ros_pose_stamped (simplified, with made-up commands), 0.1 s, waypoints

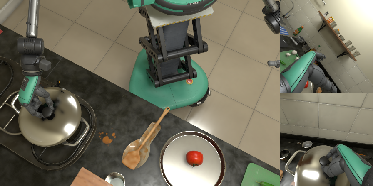R 390 -609 1068, 41 29 -86, 55 -84 -2, 8, tips 16 31 124, 16 62 124, 6 45 62, -10 43 56, -22 41 51. L 545 84 1226, -3 -100 6, -100 3 -2, 96, tips 15 12 123, 21 -106 124, 4 -106 125, -13 -107 122, -28 -104 102. Camera 771 -392 1939, -38 10 -92, 27 96 0
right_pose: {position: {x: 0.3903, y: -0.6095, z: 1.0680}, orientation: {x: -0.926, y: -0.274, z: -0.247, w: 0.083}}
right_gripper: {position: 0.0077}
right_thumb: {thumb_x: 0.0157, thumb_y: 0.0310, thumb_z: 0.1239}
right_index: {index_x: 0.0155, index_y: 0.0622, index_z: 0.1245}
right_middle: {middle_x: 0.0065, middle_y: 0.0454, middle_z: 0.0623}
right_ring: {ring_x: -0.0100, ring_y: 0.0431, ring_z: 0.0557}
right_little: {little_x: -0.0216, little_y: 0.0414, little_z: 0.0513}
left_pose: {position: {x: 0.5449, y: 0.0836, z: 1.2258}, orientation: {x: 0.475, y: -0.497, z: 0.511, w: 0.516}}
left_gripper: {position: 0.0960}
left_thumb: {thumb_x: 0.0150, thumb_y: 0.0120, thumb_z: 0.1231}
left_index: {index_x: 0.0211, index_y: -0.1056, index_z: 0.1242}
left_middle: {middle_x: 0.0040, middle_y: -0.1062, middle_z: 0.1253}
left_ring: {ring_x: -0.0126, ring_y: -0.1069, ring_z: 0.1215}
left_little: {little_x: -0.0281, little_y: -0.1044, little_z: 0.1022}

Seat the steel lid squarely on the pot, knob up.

right_pose: {position: {x: 0.3913, y: -0.6114, z: 1.0638}, orientation: {x: -0.924, y: -0.271, z: -0.254, w: 0.091}}
right_gripper: {position: 0.0000}
right_thumb: {thumb_x: 0.0188, thumb_y: 0.0499, thumb_z: 0.1179}
right_index: {index_x: 0.0183, index_y: 0.0458, index_z: 0.1196}
right_middle: {middle_x: 0.0064, middle_y: 0.0447, middle_z: 0.0632}
right_ring: {ring_x: -0.0101, ring_y: 0.0434, ring_z: 0.0554}
right_little: {little_x: -0.0212, little_y: 0.0414, little_z: 0.0514}
left_pose: {position: {x: 0.5445, y: 0.0839, z: 1.2261}, orientation: {x: 0.475, y: -0.497, z: 0.511, w: 0.516}}
